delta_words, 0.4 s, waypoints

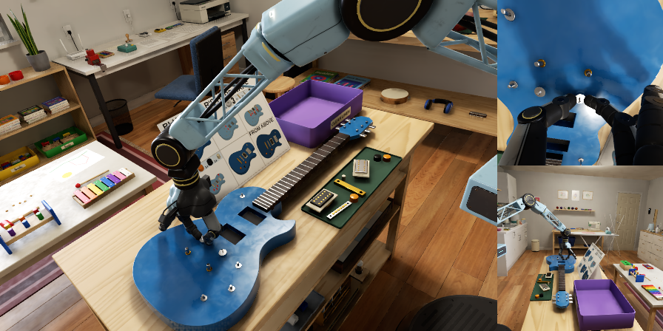R -194 631 607, 0 100 0, -83 0 56, 12, tips 0 -18 175, 30 115 165, 0 17 178, -30 112 167. Camera 698, -7 57 82, 99 12 0

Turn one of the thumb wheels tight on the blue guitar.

R left 1 down 6 near 2 cw 46 tipleft 1 close 12t500504499i500503497m500493498r500499500
